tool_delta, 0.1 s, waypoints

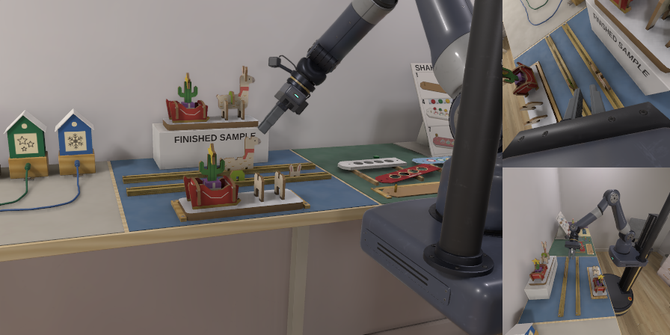R 38 244 1183, -62 78 -9, -6 7 100, 17. Base. Camera 371, 1 28 96, 100 -3 0

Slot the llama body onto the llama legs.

R502520499507496484500 B500500501
